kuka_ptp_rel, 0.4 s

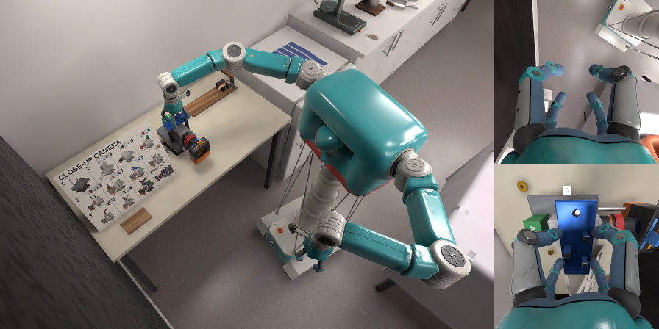R joints 80 66 -92 51 108 -79 -61, 549 -529 1005, -1 -1 -100, 50 86 -2, 61, tips 0 -36 122, 37 0 122, 0 38 122, -38 0 122. L joints 86 73 -68 105 -77 95 -55, 442 301 1131, 0 0 -100, -29 -96 0, 53, tips 0 33 123, 33 0 123, 0 -33 123, -33 0 123. Torso joints 511. Base. Camera 800 433 2064, -32 -46 -83, -86 51 4

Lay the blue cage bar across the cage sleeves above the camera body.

R: PTP_REL {A1 0.62, A2 -2.01, A3 -3.64, A4 -2.43, A5 2.03, A6 0.28, A7 -1.00}
R: GRIP(45.6)
L: PTP_REL {A1 0.01, A2 0.00, A3 0.00, A4 0.12, A5 -0.01, A6 -0.02, A7 0.12}
L: GRIP(53.0)
